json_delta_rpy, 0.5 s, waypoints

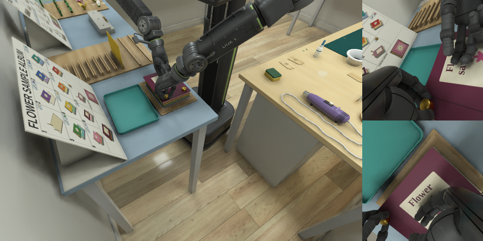R 448 167 886, 22 95 -22, -5 -21 -98, 18, tips 13 24 105, 20 55 105, 5 55 106, -8 34 56, -18 33 50. L 502 231 859, 0 1 -100, -64 77 1, 10, tips 12 -30 104, 20 -53 105, 5 -51 105, -8 -34 49, -18 -33 44. Base. Camera 836 664 1368, -44 -46 -77, -73 68 1

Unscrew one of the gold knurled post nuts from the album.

{"right": {"position": {"x": 0.7, "y": -0.3, "z": -4.6}, "rotation": {"roll": 0.5, "pitch": -0.2, "yaw": 0.0}, "grip": 0.28, "thumb": {"thumb_x": 0.1, "thumb_y": 0.1, "thumb_z": 0.0}, "index": {"index_x": 0.0, "index_y": -0.2, "index_z": -0.8}, "middle": {"middle_x": 0.2, "middle_y": 9.0, "middle_z": 1.0}, "ring": {"ring_x": 0.0, "ring_y": 0.0, "ring_z": 0.2}, "little": {"little_x": -0.6, "little_y": 0.2, "little_z": -0.2}}, "left": {"position": {"x": -1.4, "y": -1.1, "z": -1.0}, "rotation": {"roll": 0.1, "pitch": 0.5, "yaw": 33.0}, "grip": 0.00, "thumb": {"thumb_x": 1.5, "thumb_y": -11.8, "thumb_z": -4.8}, "index": {"index_x": -1.1, "index_y": 5.1, "index_z": -1.4}, "middle": {"middle_x": 0.0, "middle_y": 3.5, "middle_z": -1.3}, "ring": {"ring_x": 0.0, "ring_y": -0.8, "ring_z": -1.3}, "little": {"little_x": 0.1, "little_y": -0.8, "little_z": -0.5}}}
